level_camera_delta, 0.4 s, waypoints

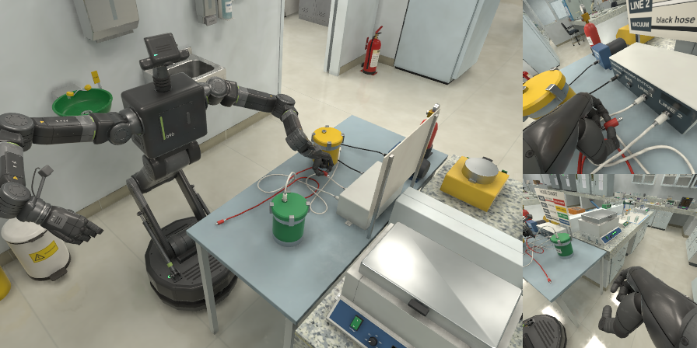R -478 816 726, 25 85 46, 87 0 -49, 15, tips 18 26 107, 17 68 108, 6 44 75, -10 40 66, -21 39 59. L 272 1037 1226, 18 95 -27, -82 -1 -57, 2, tips 19 -34 106, 18 -58 108, 7 -45 62, -10 -44 55, -22 -42 50. Base. Camera 1126, 0 64 76, 100 0 0

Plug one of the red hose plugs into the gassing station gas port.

R500500500499499500501t500500500i500500500m500500500r500500500l501500500 L589540520501479500498t502481489i505520486m500500500r500500500l501501501 B500500500
